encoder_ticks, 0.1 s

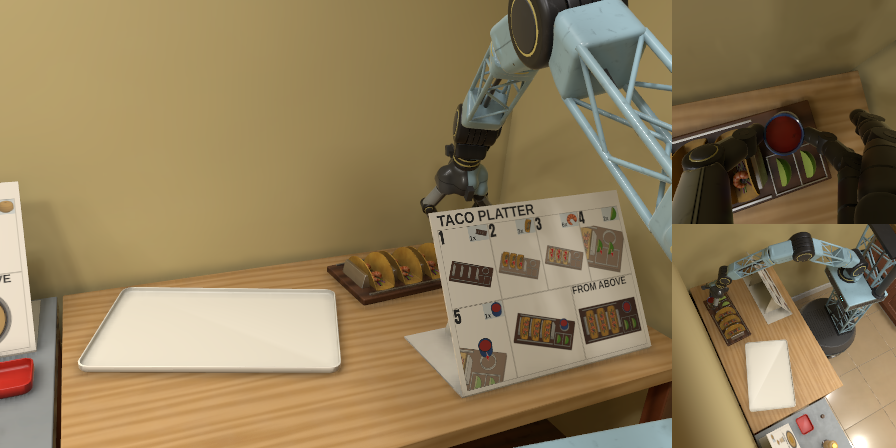R joints -4 52 -19 75 21 31 77, 981 -126 966, 41 -10 -91, -14 -99 5, 47, tips 0 -37 176, 30 94 176, 0 34 178, -30 94 177. Torso joints 528. Camera -207 509 1461, 89 -26 -37, -27 -96 4
2004,2640,1836,2902,2288,2398,2920,47,0,-37,176,30,94,176,0,34,178,-30,94,177,528

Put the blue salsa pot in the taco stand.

2017,2651,1843,2895,2292,2388,2910,33,0,-26,173,30,94,176,0,18,174,-30,94,177,528
